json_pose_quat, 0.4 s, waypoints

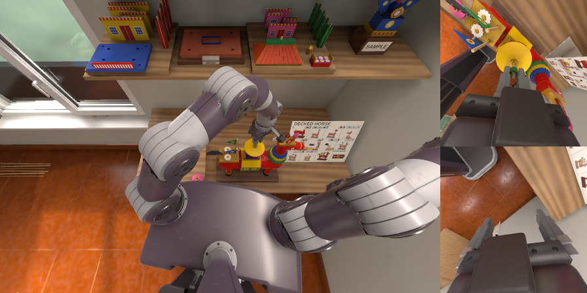R 218 -425 321, 2 -1 -100, 93 -36 2, 94. L 402 -94 402, 0 0 -100, 64 -77 0, 17. Base. Camera 4 8 1073, 45 8 -89, 17 -99 0
{"right": {"position": [0.218, -0.425, 0.321], "rotation": [0.008, 0.824, 0.566, 0.004], "gripper": 0.094}, "left": {"position": [0.402, -0.094, 0.402], "rotation": [0.002, 0.940, 0.343, 0.000], "gripper": 0.017}, "base": [0.000, 0.000, 0.000]}

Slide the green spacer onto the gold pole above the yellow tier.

{"left": {"position": [0.402, -0.094, 0.373], "rotation": [0.003, 0.940, 0.342, 0.001], "gripper": 0.013}}
